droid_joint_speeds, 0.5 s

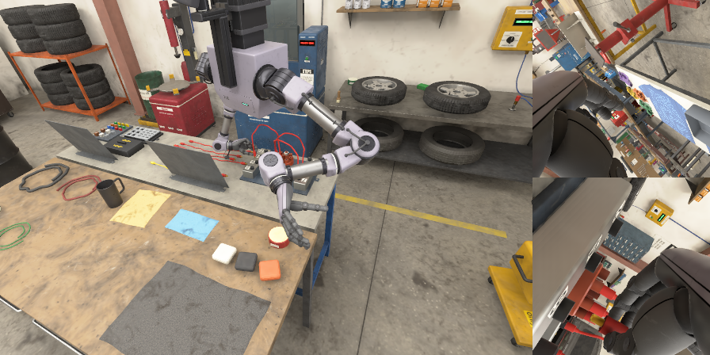R joints -49 26 68 -103 105 -73, -142 -208 122, 0 99 -13, -100 1 2, 11, tips 15 33 124, 21 59 125, 5 60 125, -12 43 56, -28 40 51. L joints -27 62 131 -18 -101 0, 318 586 446, -25 95 -18, -93 -19 30, 96, tips 15 12 123, 26 -105 124, 5 -106 125, -16 -106 122, -40 -102 103. Torso joints 693. Base. Camera 741 889 1019, -52 -59 -61, -71 70 -8

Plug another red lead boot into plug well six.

[0.03, -0.05, -0.02, -0.04, -0.01, -0.01, 1.00, 0.000, 0.000, 0.000, 0.000, 0.000, 0.000, 0.000, 0.000, 0.000, 0.000, 0.000, 0.000, 0.000, 0.000, 0.000, -0.01, 0.02, 0.00, 0.01, 0.00, 0.02, 0.00, 0.000, 0.000, 0.000, 0.000, 0.000, 0.000, 0.000, 0.000, 0.000, 0.000, 0.000, 0.000, 0.000, 0.000, 0.000, 0.000, 0.000, 0.000, 0.000]
